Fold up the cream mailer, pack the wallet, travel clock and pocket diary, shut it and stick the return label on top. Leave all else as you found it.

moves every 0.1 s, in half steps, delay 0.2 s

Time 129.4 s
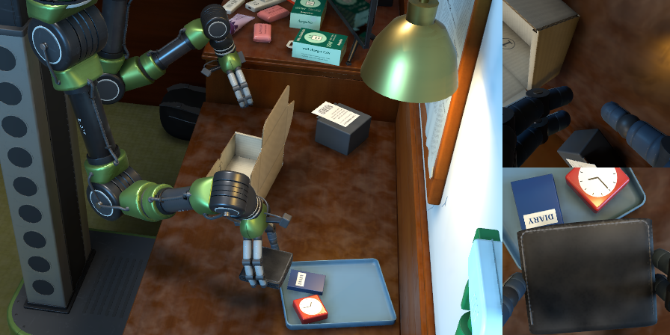C538 R517789545527595484466494406102t500442646i512561647m488561647e434773579 L507784695539576449499556583024t500521646i512480647m488480646e411775700

R409474612507510507500
R414476616507508507500
R420476619507506507500
R427478624509504509500
R438482628509500509500
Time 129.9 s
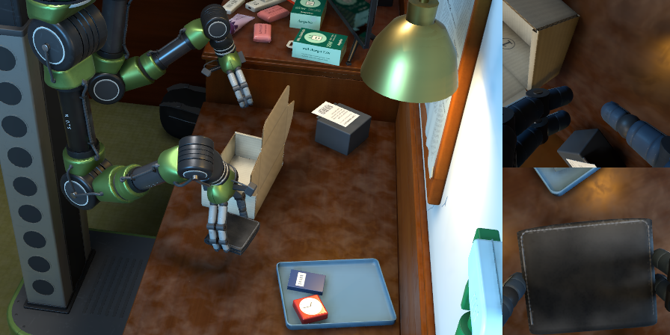C538 R499784566523596485459496409102t500442646i512561647m488561647e417776591 L507784695539576449499556583024t500521646i512480647m488480646e411775700

R449488635509498509500
R470496640509496507500
R493502643507496505500
R519510641504494501500
R540514638502492500500
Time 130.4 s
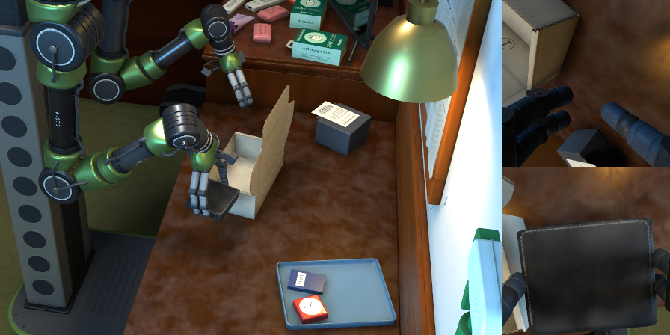C538 R489782589518598489459498409102t500442646i512561647m488561647e403776595 L507784695539576449499556583024t500521646i512480647m488480646e411775700

R556514633501492496500 L500500500
R566512632501492492500
R570508633498492488500
R572506633498492486500
R561502614498492488500
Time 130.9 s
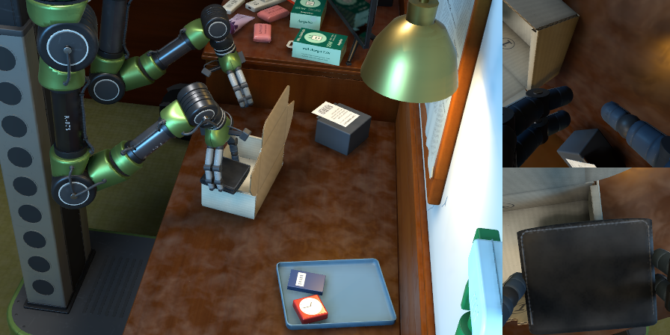C538 R497784618519598491463499407102t500442646i512561647m488561647e408776592 L507784695539576449499556583024t500521646i512480647m488480646e411775700

R547500588499494490500
R530498552501496492500
R514498526
hold
hold
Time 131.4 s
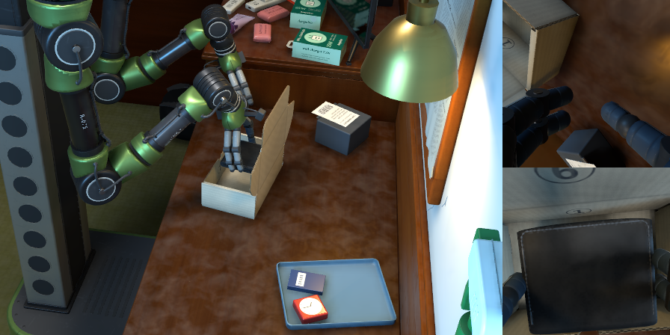C538 R507785636525596490466499406102t500442646i512561647m488561647e420776595 L507784695539576449499556583024t500521646i512480647m488480646e411775700

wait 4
R500500498
hold
hold
hold
R498522498
R498546498
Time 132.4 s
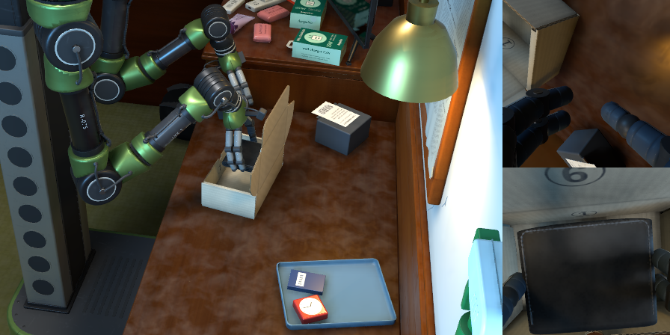C538 R508785637526596491467500406102t500442646i512561647m488561647e420776595 L507784695539576449499556583024t500521646i512480647m488480646e411775700

R498570498
R498582500
R498588500
R498586500
R498568498
